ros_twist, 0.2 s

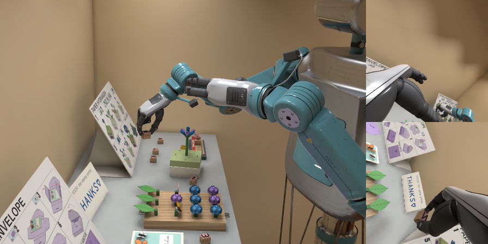R 552 -322 228, 11 -27 -96, 97 25 4, 10, tips 15 30 124, 15 65 125, 6 44 63. L 496 131 498, -19 -97 -13, -98 19 1, 96, tips 15 12 123, 21 -106 124, 4 -106 125. Base. Camera 825 931 705, -29 -90 -32, -96 29 4

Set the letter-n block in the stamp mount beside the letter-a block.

right_twist: {linear: {x: -0.160, y: -0.158, z: 0.068}, angular: {x: -0.01, y: -0.03, z: -0.15}}
right_gripper: {position: 0.000}
right_thumb: {thumb_x: 0.000, thumb_y: 0.000, thumb_z: 0.000}
right_index: {index_x: 0.000, index_y: 0.000, index_z: 0.000}
right_middle: {middle_x: 0.000, middle_y: 0.000, middle_z: 0.000}
left_twist: {linear: {x: 0.000, y: 0.000, z: 0.000}, angular: {x: 0.00, y: 0.00, z: 0.00}}
left_gripper: {position: 0.096}
left_thumb: {thumb_x: 0.000, thumb_y: 0.000, thumb_z: 0.000}
left_index: {index_x: 0.000, index_y: 0.000, index_z: 0.000}
left_middle: {middle_x: 0.000, middle_y: 0.000, middle_z: 0.000}
cmd_vel: {linear: {x: 0.000, y: 0.000}, angular: {z: 0.00}}
